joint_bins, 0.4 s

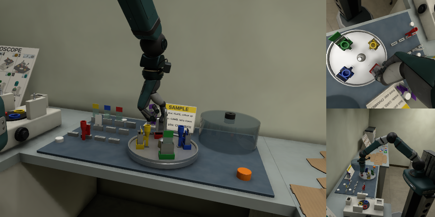R joints 35 49 86 41 -125, 518 -359 84, 5 -63 -77, 3 77 -63, 0, tips 20 51 113, 20 42 63, 5 44 116. Torso joints 728. Base. Camera -186 -270 313, 96 -12 -26, -10 -99 7

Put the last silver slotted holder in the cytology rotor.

128 133 127 124 128 0 128 128 128 128 128 128 128 128 128 128 128 128 128
